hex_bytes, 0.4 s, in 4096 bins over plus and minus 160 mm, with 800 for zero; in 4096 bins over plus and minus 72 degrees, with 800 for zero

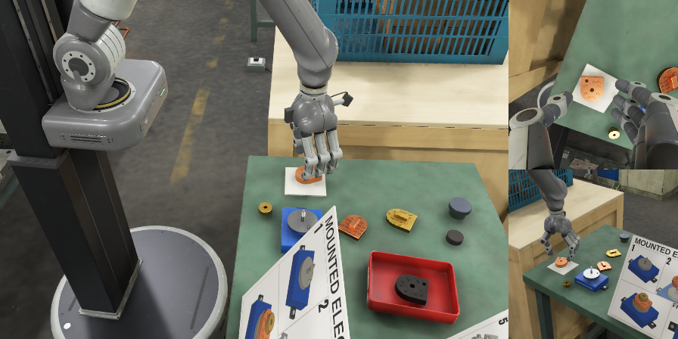R 121 696 830, 1 100 -3, 36 -3 -93, 72, tips 0 -49 176, 30 46 178, 0 47 178, -30 46 178. Base. Camera 1586, -1 66 75, 100 2 0

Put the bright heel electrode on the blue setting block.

80A7FC973800800800865800800800800800800800800800800800800800800800
